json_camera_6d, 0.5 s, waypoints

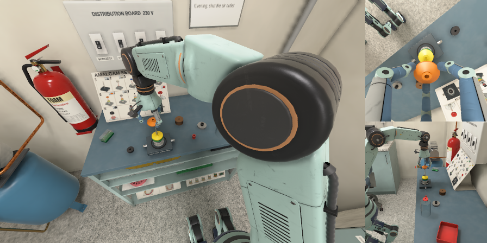R -128 -4 534, 0 69 72, -62 -57 54, 50, tips 0 -32 146, 29 17 146, -28 16 146. Base. Head -11 46. Camera 573, 0 -70 -72
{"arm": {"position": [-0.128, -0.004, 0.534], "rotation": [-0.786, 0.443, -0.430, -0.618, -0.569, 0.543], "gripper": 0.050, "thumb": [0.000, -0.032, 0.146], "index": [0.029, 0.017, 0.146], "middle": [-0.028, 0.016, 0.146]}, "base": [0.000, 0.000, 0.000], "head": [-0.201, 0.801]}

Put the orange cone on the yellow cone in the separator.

{"arm": {"position": [-0.125, 0.003, 0.542], "rotation": [-0.787, 0.443, -0.430, -0.618, -0.569, 0.543], "gripper": 0.035, "thumb": [0.000, -0.019, 0.142], "index": [0.013, 0.008, 0.141], "middle": [-0.012, 0.006, 0.140]}, "base": [0.000, 0.000, 0.000], "head": [-0.203, 0.800]}
